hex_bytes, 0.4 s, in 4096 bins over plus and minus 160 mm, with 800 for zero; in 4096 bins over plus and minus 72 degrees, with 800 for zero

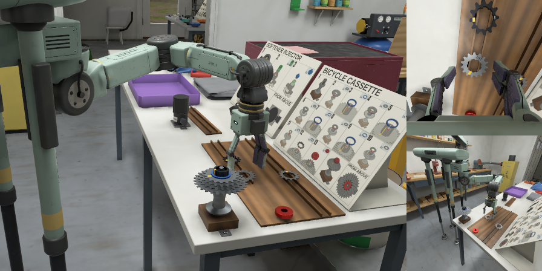R 136 469 984, 0 100 0, 89 1 46, 76. Base. Camera 1322, 2 37 93, 100 -5 0

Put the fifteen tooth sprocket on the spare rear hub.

8057FA8378008008005D8800800800
